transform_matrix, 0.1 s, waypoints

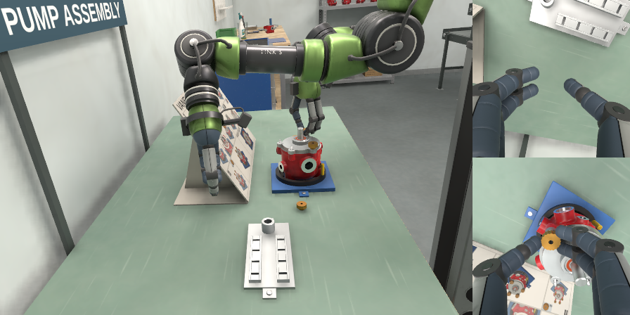R 347 37 977, 0 1 -100, -70 72 0, 16, tips 0 -20 145, 12 14 146, -12 14 146. L 497 399 1002, 0 0 -100, -36 93 0, 30, tips 0 24 145, 12 -23 147, -12 -23 146. Base. Camera 280 959 1319, 26 -87 -41, -97 -24 -9
right matrix: -0.716 -0.698 0.000 0.347 -0.698 0.716 0.006 0.037 -0.004 0.004 -1.000 0.977; gripper: 0.016; thumb: 0.000 -0.020 0.145; index: 0.012 0.014 0.146; middle: -0.012 0.014 0.146
left matrix: -0.931 -0.364 -0.002 0.497 -0.364 0.931 0.002 0.399 0.001 0.003 -1.000 1.002; gripper: 0.030; thumb: 0.000 0.024 0.145; index: 0.012 -0.023 0.147; middle: -0.012 -0.023 0.146
base: 0.000 0.000 0.000

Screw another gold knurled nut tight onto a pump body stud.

right matrix: -0.025 -1.000 -0.001 0.346 -1.000 0.025 0.007 0.037 -0.007 0.001 -1.000 0.977; gripper: 0.023; thumb: 0.000 -0.023 0.145; index: 0.012 0.017 0.146; middle: -0.012 0.017 0.146
left matrix: -0.931 -0.364 -0.001 0.496 -0.364 0.931 0.003 0.398 0.000 0.004 -1.000 1.003
